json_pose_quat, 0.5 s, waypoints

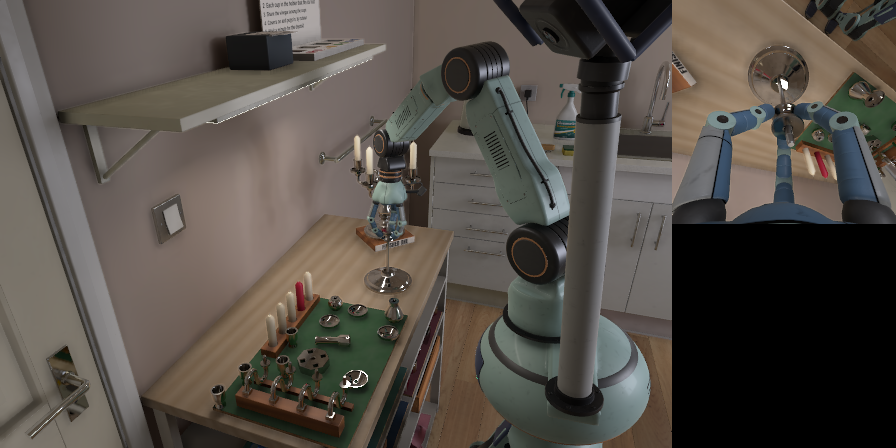R 386 -246 162, -1 11 -99, 1 99 11, 29, tips 0 -21 146, 19 11 147, -20 12 146. Base. Camera 34 921 775, 36 -83 -43, -92 -38 -4
{"arm": {"position": [0.386, -0.246, 0.162], "rotation": [0.006, -0.006, -0.999, -0.053], "gripper": 0.029, "thumb": [0.000, -0.021, 0.146], "index": [0.019, 0.011, 0.147], "middle": [-0.020, 0.012, 0.146]}, "base": [0.000, 0.000, 0.000]}

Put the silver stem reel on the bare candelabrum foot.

{"arm": {"position": [0.386, -0.247, 0.130], "rotation": [0.006, -0.005, -0.979, -0.202], "gripper": 0.033, "thumb": [0.000, -0.024, 0.146], "index": [0.021, 0.012, 0.147], "middle": [-0.022, 0.013, 0.146]}}
